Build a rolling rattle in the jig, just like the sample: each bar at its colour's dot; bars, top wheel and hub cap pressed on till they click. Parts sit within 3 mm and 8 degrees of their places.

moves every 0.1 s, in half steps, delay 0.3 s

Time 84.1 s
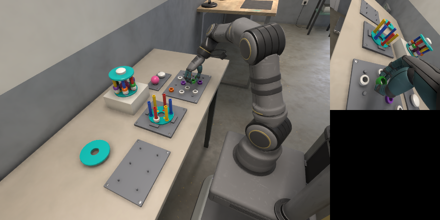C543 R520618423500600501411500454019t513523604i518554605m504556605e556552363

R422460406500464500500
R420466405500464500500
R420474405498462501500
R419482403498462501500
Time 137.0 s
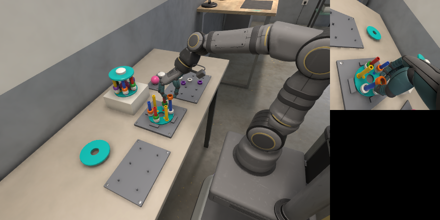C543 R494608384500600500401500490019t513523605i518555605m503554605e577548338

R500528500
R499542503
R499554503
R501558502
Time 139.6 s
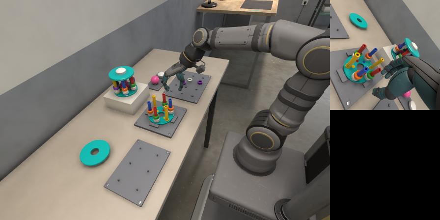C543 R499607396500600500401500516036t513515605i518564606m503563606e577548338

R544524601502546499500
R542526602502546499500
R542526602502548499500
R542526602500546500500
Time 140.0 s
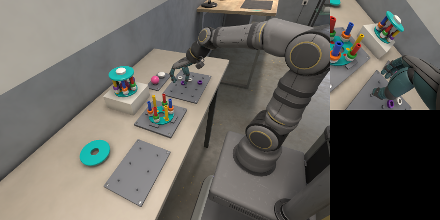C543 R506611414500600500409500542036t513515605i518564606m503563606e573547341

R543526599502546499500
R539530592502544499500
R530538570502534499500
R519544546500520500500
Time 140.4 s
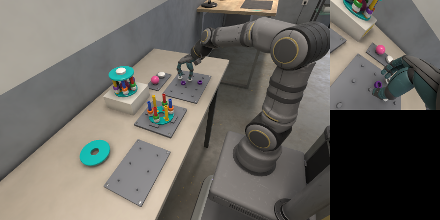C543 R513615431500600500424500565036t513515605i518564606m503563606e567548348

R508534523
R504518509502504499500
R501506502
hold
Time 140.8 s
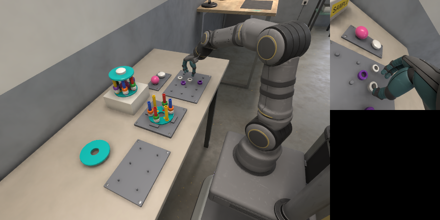C543 R519621444500600500439500580036t513515605i518564606m503563606e562549356

hold
hold
R497516499
R497532499t500502500i500498500m500499500
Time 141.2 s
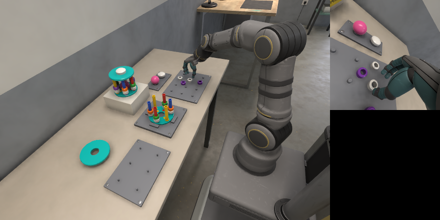C543 R519623445500600501441500581036t513515605i518564606m503563606e562550357

R497542499t500506499i500496499m500497499
R500540500t500504500i500497500
R500528500t500505500i500494500m500494500
R500516500t500504500
Rt500504500i500494500m500495500
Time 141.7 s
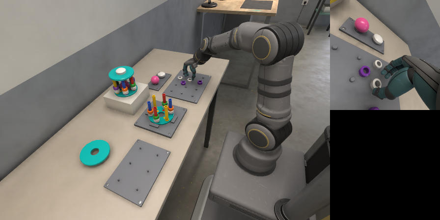C543 R519628445500600501441500581033t513517605i518562606m503562606e561550358

Rt500504500i500495500m500495500
Rt499500500i500499500m500499500
Rt500504499i500497499m500499499
Rt500507498i500496499m500499499
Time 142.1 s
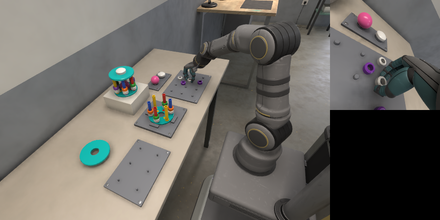C543 R519631445500600501441500581022t513522605i518556606m503557605e560550359

hold
R498488501i500496499m500497500
R497464499m500496499
R492444482
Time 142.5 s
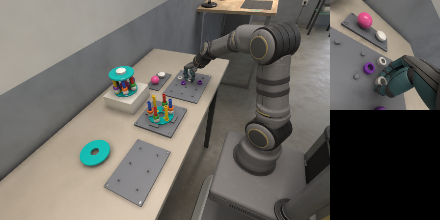C543 R519631445500600501441500581019t513523604i518554605m503556605e560550359

R479436454498500501500t501506499i499496499
R466438425
R457448405
R454454393
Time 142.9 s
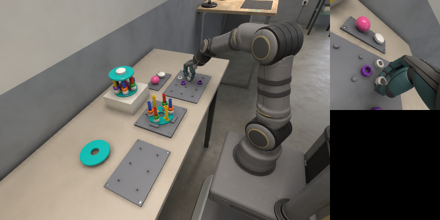C543 R519627444500600501441500581019t513523604i518554605m503555605e561550357

R452458390
R452458388
R451460386
R451460386
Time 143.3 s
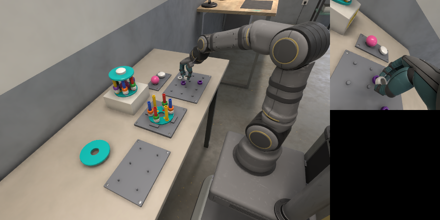C543 R513617430500600500441500581019t513523604i517554605m503555605e569547346

R449464387
R449468387
R449476387
R448482385
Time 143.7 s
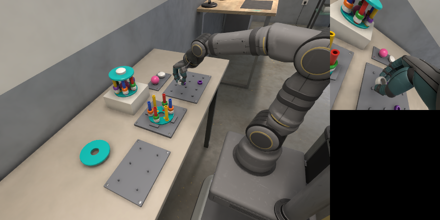C543 R504610410500600501441499581019t513523604i517554605m503555605e577548336

R450486384
R456498399
R466514425
R480522456t499507498m501498499
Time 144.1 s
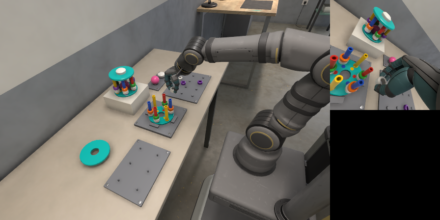C543 R496605390500600500441500581019t513523604i517554605m503555605e580549330

R489518481
hold
hold
hold
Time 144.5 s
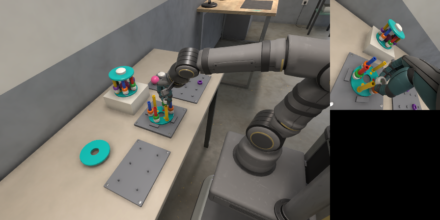C543 R490607375500600500441500581019t513523604i517554605m503555605e580550329

hold
R498504501
R498506501
R498510501
R499512503
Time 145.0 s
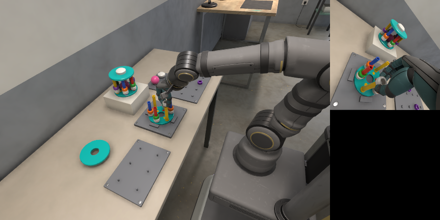C543 R490608374500600500441500581019t512524604i517554605m504555605e580549329

R499520503
R499530503
R498550501
R500568500t501506499
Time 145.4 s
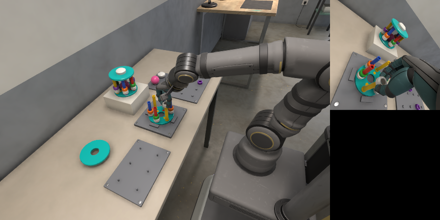C543 R489609374500600500441500581019t512524604i517554605m504555605e580549329

R501576502
R501572502
R498550501
hold
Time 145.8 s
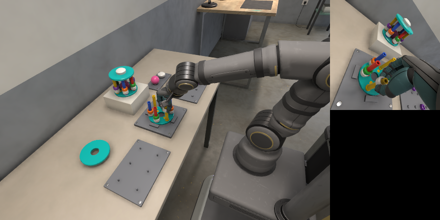C543 R489617374500600500441500581019t512524604i517554605m504555605e578549330

Rt501504499i500498499
R501500502
hold
Rt500505499
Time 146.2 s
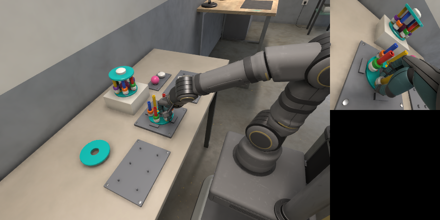C543 R489626374500600500441500581019t513523604i517554605m504555605e575548331

Rt500502500i500499500m500499500
R498502501t499500500i500500501m500501500
Rt500499500i500501500
Rt500498500i500502500m500502500
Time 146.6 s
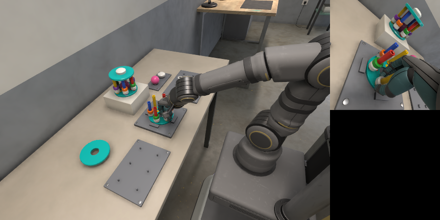C543 R489626374500600500441500581019t513523604i518554605m504555605e575548331

R501486502t500498500i500502500m500502500
R501460502t500497500i500503500m500503500
R501428502t500496500i500505500m500505500
R499400503t500496500i500505500
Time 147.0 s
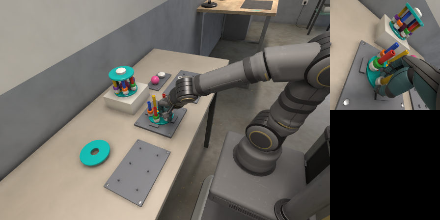C543 R489627374500600500441500581023t513521605i518556605m504557605e575548331

R507398516i500504500m500503500
R524418539500498500500t500497500i500503500m500503500
R544450568i500502500m500502500
R561482591
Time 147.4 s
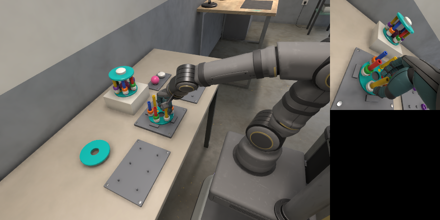C543 R489614374500600500441500581031t513517605i518561606m504562605e578549329

R569502605
R572516610
R573520612
R573524612
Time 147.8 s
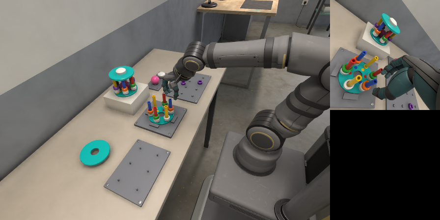C543 R497606386500600500440500580036t513515605i518563606m504564605e582550329

R573528612
R572528610
R572530610
R574528609
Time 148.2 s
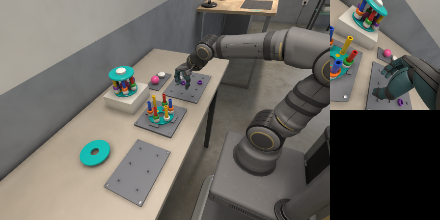C543 R509609405499600500440500580036t513515605i518563606m504564605e583549331

R574530609
R570532607
R558538590
R541544562
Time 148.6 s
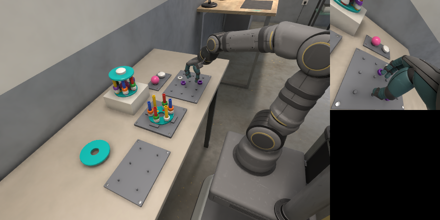C543 R521614424499600499440500580036t513515605i518563606m504564605e579548339

R523540536
R511526515
hold
hold
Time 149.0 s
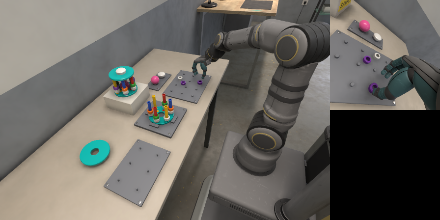C543 R531621438500600499440500580036t513515605i518563606m504564605e571548348

R498500501
hold
R498502501
R498516501
R497532499t500502500i500498500m500497500
R498542501t500505500i500497500m500499500
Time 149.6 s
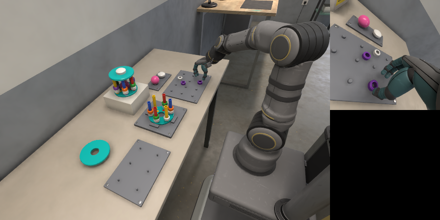C543 R532623439500600500440500580036t513515605i518563606m504564605e568548350

R500540500t500503500m500498500
R500528500t500505500i500494500m500495500
R500516500t500505500i500494500
Ri500494500m500495500
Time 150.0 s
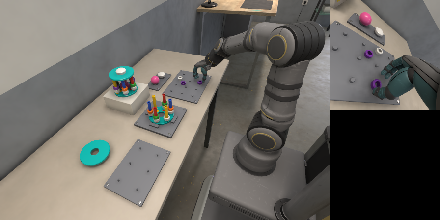C543 R531628439500600500440500580033t513517605i518562606m504562605e567548351

Rt500505500i500495500m500495500
R498500501t500500499i500499500m499500500
Rt500504499i500497499m500500499
hold
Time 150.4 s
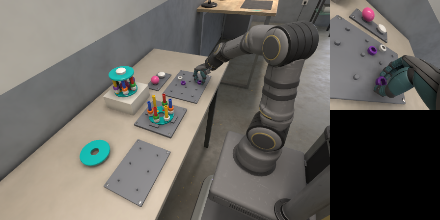C543 R531631439500600500440500580022t513522605i518556606m504557605e565548352

Rt500506499i500496499m500498500
R500486500m500498500
R497464499
R488444483
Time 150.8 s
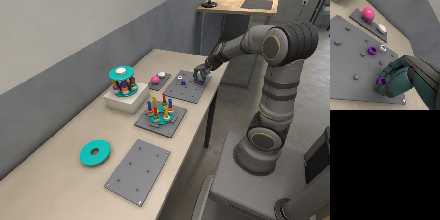C543 R531631439500600500440500580020t513523604i518554605m504557605e565548352

R469438457
R453442429
R441450413t501505499
R434454403t501506499i499495499m500498500
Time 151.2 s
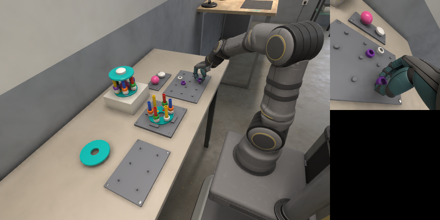C543 R531627438500600500440500580019t513524604i518554605m503556605e568548350

R430458400m500497499
R430460400t501507498
R432462399
R431462397
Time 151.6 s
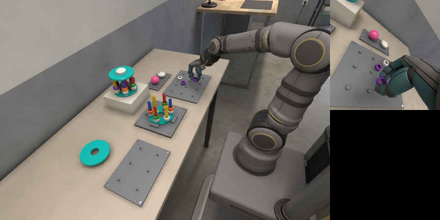C543 R522618425500600500440499580019t513524604i518554605m503556605e578548341

R431464397
R429468396
R429474396
R429480396
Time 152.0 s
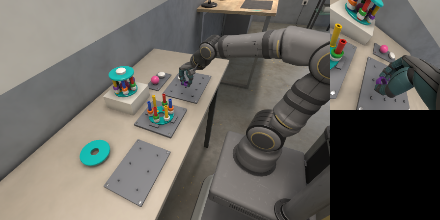C543 R510611407500600501440499580018t513524604i517554606m503555605e583549333

R429484396
R436496408
R452514432
R471524460
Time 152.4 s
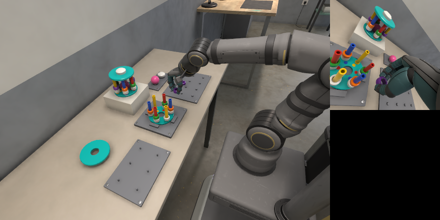C543 R498606389500600501440499580018t513524604i517554606m503555605e583550330

R487518482t500506499
hold
hold
R499500503
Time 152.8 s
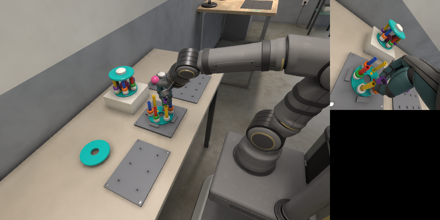C543 R490607375500600501440499580018t513524604i517554606m503555605e581549330

hold
hold
R499502503
R497506503
R497510503
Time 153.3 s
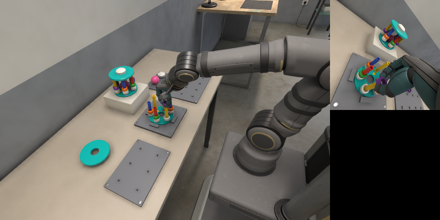C543 R489608374500600500440500580018t513523604i517553606m503555605e581549330

R499514503
R499520503
R501528502
R499542503
R500554500
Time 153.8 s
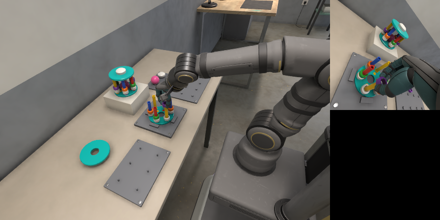C543 R489609375500600500440500580018t513523604i517553606m503555605e580549330

R498558501
R501552502
R501536502t499507498
hold
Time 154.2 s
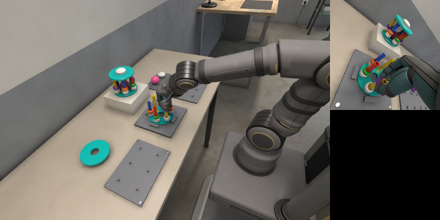C543 R489616375500600500440500580018t513523605i517553606m503555605e579549330

hold
hold
hold
Rt500503499i500498499m500499499
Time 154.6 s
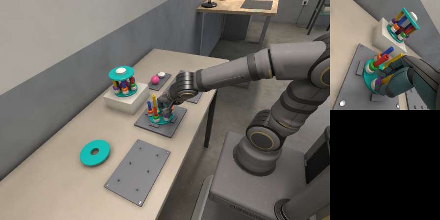C543 R489623374500600500440500580018t512523604i517553606m503555605e577548331

R499502503t501500500i500499500m500499500
Rt500499500i500501500m500501500
R499496503t500499500i500502500m500502500
R498474501t500498500i500503500m500503500
R499446503t500497500i500503500m500503500
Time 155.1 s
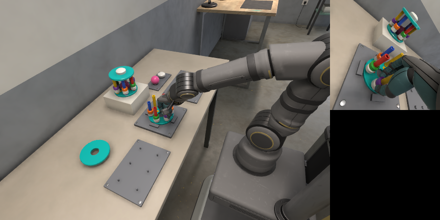C543 R489623374500600500440500580019t512523604i517553605m503556605e576548331

R500418504t500495500i500508500m500505500
R503404512t500498500i500504500m500501500
R509424544t500496500i500506500m500504500
R518454579
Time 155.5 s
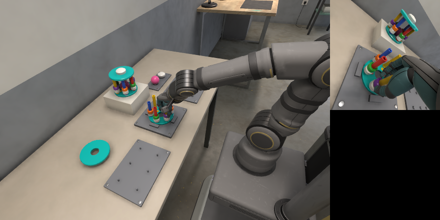C543 R489619375500600500440500580024t512520604i517556606m503558605e578549331

R526486611499500498500
R529500623
R531512627
R530516629
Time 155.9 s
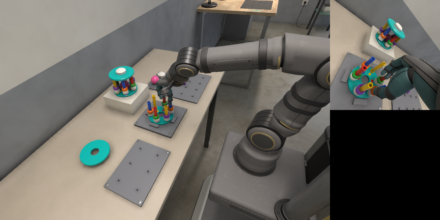C543 R490606381500600500440500580033t512516604i517563606m503562605e580549331

R530522629
R532526628
R531528627
R531530627
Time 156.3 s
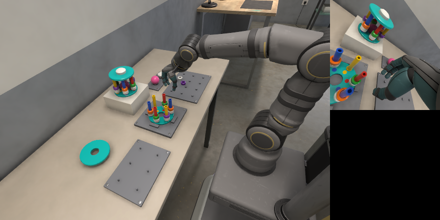C543 R495607402500600499440501580036t512515604i517564606m503563605e575548337

R531530627
R530530625
R531532622
R528534615
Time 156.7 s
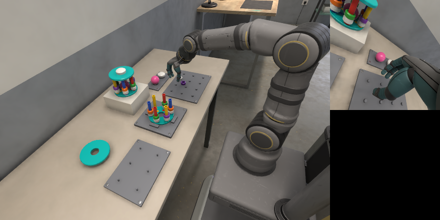C543 R500612423500600499440501580036t512515604i517564606m503563605e567548346

R521542585
R513544553
R506534524
hold
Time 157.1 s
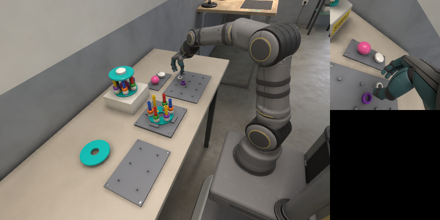C543 R505617444501600499440501580036t512515604i517564606m503563605e558551358

hold
hold
hold
hold
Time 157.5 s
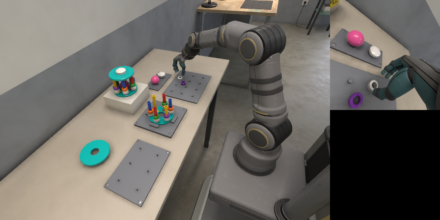C543 R507623451500600500440500580036t512515604i517564606m503563605e556553364

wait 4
R499516498
R499532498t501502500i500497499m500498500
R499542498t501505499i500496499m500499500
R500540500t500503500i500497500m500498500
R500528500t500504500i500493500m500494500
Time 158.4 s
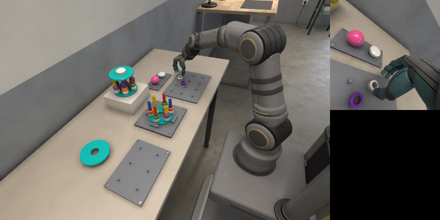C543 R507624451500600500440500580036t512515604i517564606m503563605e556553364

R500516500i500496500m500491500
Rt500503500i500495500m500496500
Rt500503500i500496500m500495500
Rt500504500
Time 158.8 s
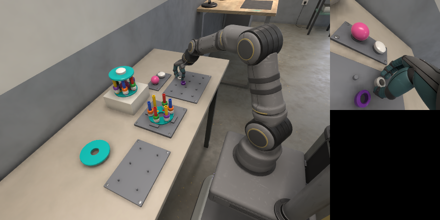C543 R507631451500600500440500580029t513519604i517559605m503561605e555554366

hold
Rm500500499
Rt500506498i500497499m500499499
R498486501
